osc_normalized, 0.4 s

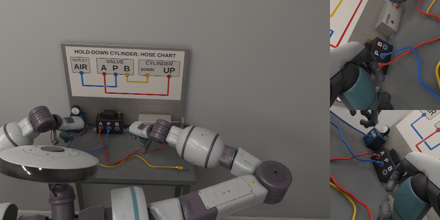R 635 -290 84, 41 -8 -91, 75 59 29, 12, tips 24 35 133, 26 82 135, 8 54 93. L 711 -2 85, 39 4 -92, -43 89 -15, 13, tips 24 -35 133, 26 -82 135, 9 -55 92. Camera -467 -138 995, 81 -20 -55, -21 -98 5

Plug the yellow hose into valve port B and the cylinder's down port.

[-0.393, -0.521, -0.011, 0.185, 0.247, -0.587, 0.80, 0.000, 0.000, 0.000, 0.000, 0.000, 0.000, 0.000, 0.000, 0.000, -0.317, -0.061, -0.014, -0.148, 0.249, 0.596, 0.78, 0.000, 0.000, 0.000, 0.000, 0.000, 0.000, 0.000, 0.000, 0.000]
